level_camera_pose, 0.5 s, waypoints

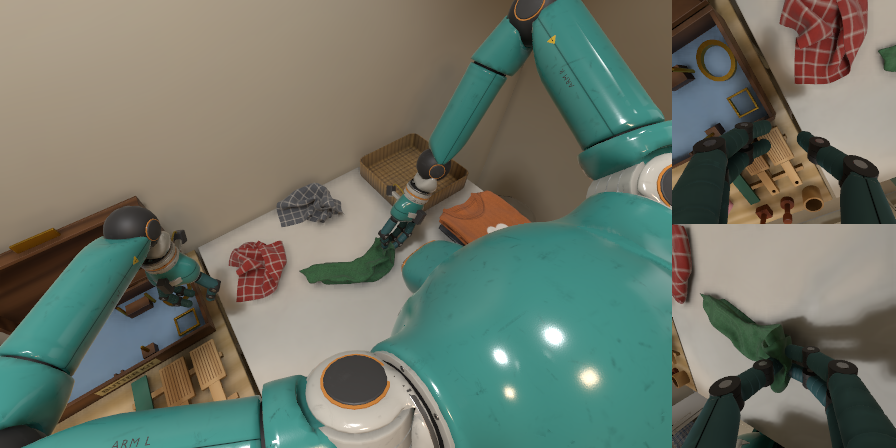R 83 686 459, -40 88 -26, 75 47 47, 1, tips 0 -9 146, 12 9 147, -12 9 147. L -331 590 282, 0 100 0, 100 0 4, 28, tips 0 23 145, 12 -22 147, -12 -22 146. Base. Camera 1545, -6 79 61, 100 8 0
R521672365460588474575547547001t500500500i500500500m500500500 L417648320500600500600500504028t500500500i500500500m500500500 B500500500

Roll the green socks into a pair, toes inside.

R529679370453583470570556545000t500517491i500488495m500487494 L417647320500600500600500504028
